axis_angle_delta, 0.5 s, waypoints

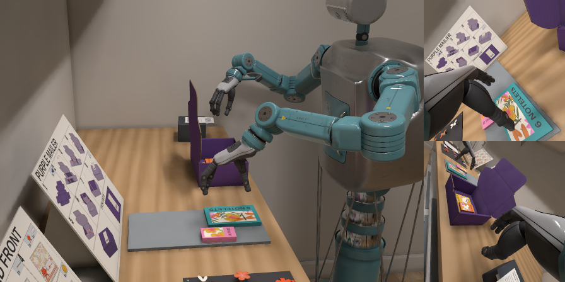R 449 -319 143, 16 14 -98, 73 65 21, 46, tips 15 16 124, 21 77 126, 4 77 125. L 536 261 97, 1 0 -100, -100 3 -1, 96, tips 15 10 124, 21 -102 125, 4 -104 126. Base. Camera 763 1418 627, -15 -93 -32, -99 15 2

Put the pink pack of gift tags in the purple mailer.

right position: 0.0 0.0 0.0; thumb: 0.0 0.0 0.0; index: 0.0 0.1 0.0; middle: 0.1 -0.1 0.0
left position: 3.9 9.5 -1.9; rotation: 0.00 -0.39 -0.92 0.4; thumb: 0.0 0.0 0.0; index: 0.0 -0.1 0.0
base: 0.0 0.0 0.0
